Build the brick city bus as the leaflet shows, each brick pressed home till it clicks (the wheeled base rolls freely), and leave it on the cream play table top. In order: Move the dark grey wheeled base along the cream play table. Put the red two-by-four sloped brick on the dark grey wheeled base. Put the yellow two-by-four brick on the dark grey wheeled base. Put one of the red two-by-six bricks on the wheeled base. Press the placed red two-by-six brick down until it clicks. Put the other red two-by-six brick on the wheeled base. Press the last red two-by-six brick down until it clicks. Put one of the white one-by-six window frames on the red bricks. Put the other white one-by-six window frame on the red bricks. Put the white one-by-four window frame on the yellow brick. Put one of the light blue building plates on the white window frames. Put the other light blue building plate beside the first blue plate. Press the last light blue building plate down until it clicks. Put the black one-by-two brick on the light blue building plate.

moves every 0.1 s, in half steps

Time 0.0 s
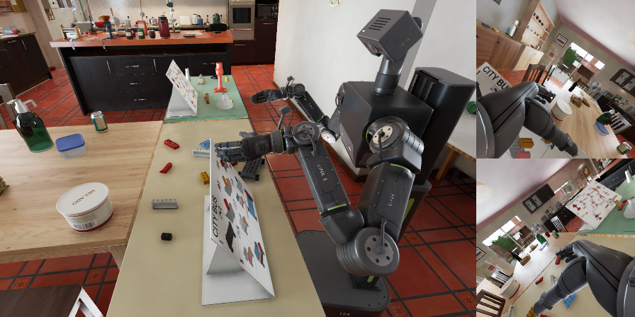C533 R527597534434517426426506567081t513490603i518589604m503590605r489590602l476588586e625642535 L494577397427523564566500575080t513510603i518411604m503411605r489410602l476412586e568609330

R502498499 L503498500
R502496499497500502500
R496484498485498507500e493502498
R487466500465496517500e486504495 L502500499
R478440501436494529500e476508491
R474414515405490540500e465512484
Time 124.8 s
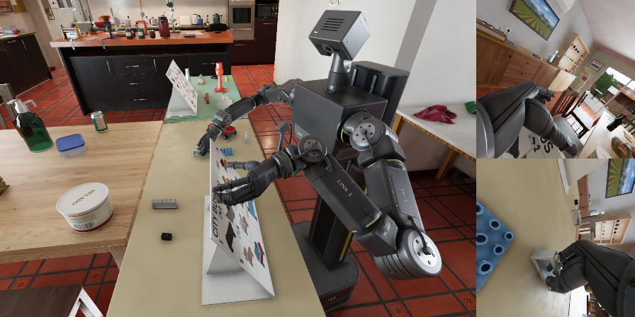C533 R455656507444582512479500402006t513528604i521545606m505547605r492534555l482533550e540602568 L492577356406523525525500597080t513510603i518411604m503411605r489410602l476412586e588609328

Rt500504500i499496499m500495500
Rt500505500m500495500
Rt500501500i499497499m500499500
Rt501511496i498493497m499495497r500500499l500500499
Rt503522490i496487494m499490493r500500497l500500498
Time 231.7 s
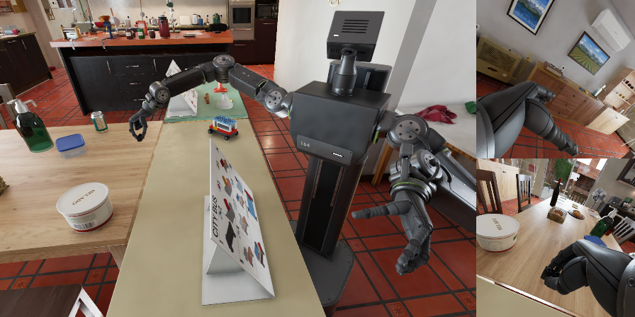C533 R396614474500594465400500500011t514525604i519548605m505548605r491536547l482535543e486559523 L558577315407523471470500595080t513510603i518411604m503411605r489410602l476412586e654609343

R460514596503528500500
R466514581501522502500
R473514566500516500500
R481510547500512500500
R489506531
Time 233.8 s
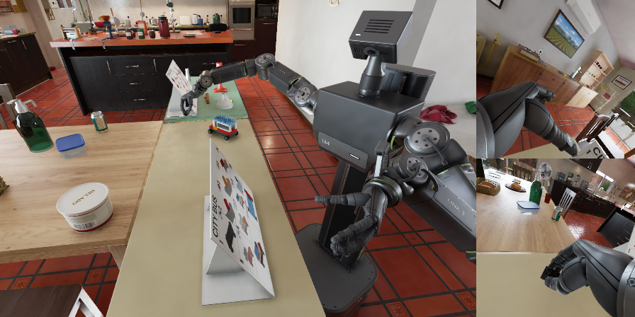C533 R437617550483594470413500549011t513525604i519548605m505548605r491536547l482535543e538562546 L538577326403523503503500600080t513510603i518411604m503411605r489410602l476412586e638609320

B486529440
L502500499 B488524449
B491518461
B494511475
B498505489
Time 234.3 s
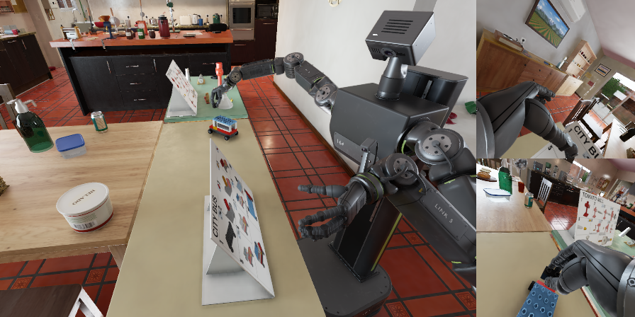C533 R469617572478594474423500563011t513525604i519548605m505548605r491536547l482535543e568562551 L530577334405523520520500598080t513510603i518411604m503411605r489410602l476412586e627609311

Rt501518494i499491497
hold
hold
hold
hold
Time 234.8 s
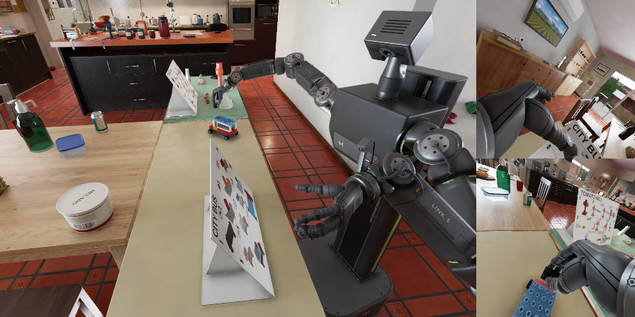C533 R469618573478594474423500564011t513525604i520548606m505549605r491536547l482535543e569562551 L530577335405523520521500598080t513510603i518411604m503411605r489410602l476412586e627609311

hold
hold
R503506500
R503514500
R504530502500498503500
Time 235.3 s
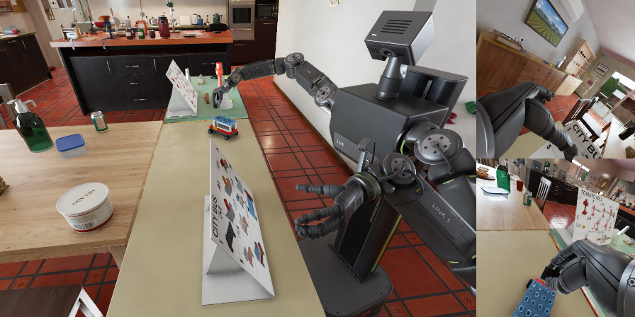C533 R469619573479594474423500564011t513525604i520548606m505549605r491536547l482535543e568562551 L530577334405523520521500598080t513510603i518411604m503411605r489410602l476412586e627609311

R502542503501498504500
R504550502501498504500
R504548502
R503536500
R503522500
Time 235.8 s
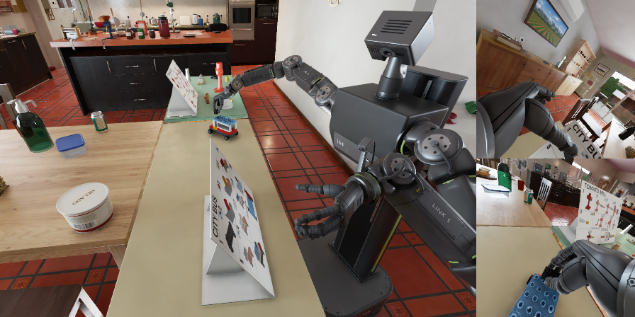C533 R470627574477594474422498563011t513525604i520548606m505549605r491536547l482535543e567565551 L530577334405523520521500598080t513510603i518411604m503411605r489410602l476412586e627609311

R502512499
hold
hold
hold
hold
R504500499
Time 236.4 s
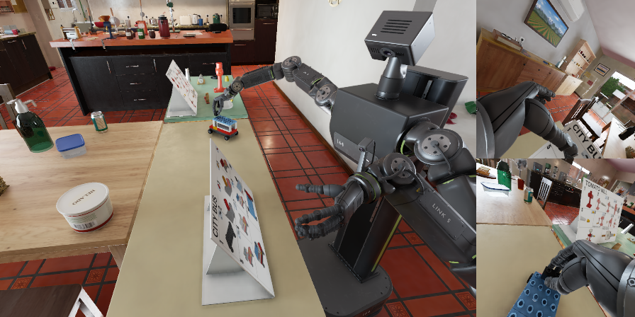C533 R469630574477594474422498563011t513525604i520548606m505549605r491536547l482535543e567566551 L530577334405523520521500598080t513510603i518411604m503411605r489410602l476412586e627609311

R504504499501502502500
R504506499
R504508499
R503506500500502500500
R502506499
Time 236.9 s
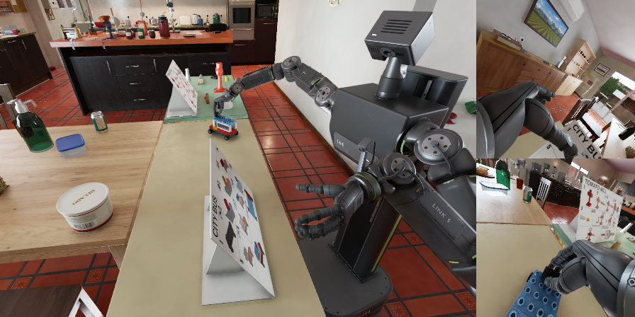C533 R470631574476594474423498564011t513525604i520548606m505549605r491536547l482535543e567566551 L530577334405523520521500598080t513510603i518411604m503411605r489410602l476412586e627609311

R502506499
hold
R504504499
hold
R502502499
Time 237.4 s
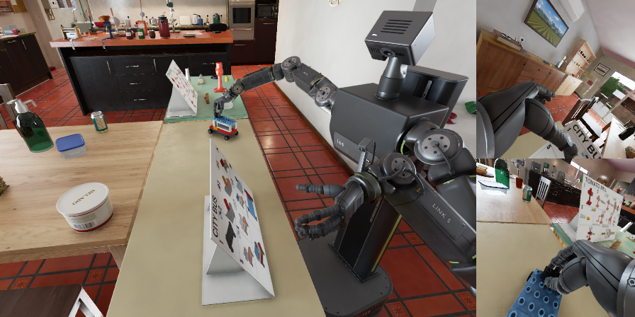C533 R470632574476594474423498564011t513525604i520548606m505549605r491536547l482535543e566566551 L530577334405523520521500598080t513510603i518411604m503411605r489410602l476412586e627609311

hold
hold
hold
hold
R503506500
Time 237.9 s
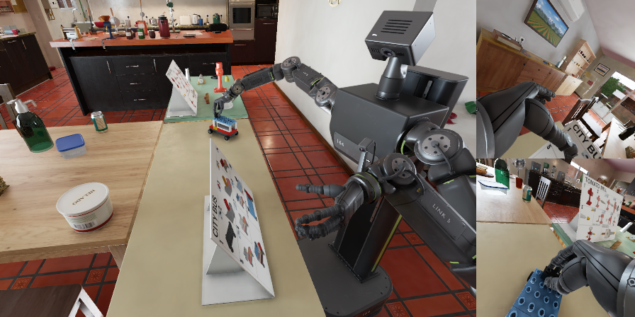C533 R470633574476594474423498564010t513525604i520548606m505549605r491536547l482535543e566567551 L530577334405523520521500598080t513510603i518411604m503411605r489410602l476412586e627609311

R503510500
R502514499
R502514499
R502512499
R502512499500500500500
